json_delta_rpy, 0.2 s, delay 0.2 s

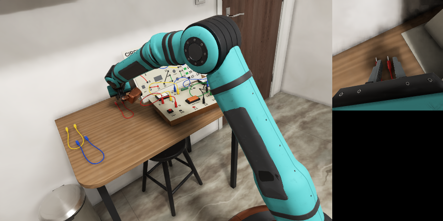R 868 497 801, 63 12 -77, 19 -98 0, 30. Base. Camera -186 347 1298, 85 -7 -52, -17 -97 -15

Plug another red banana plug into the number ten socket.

{}
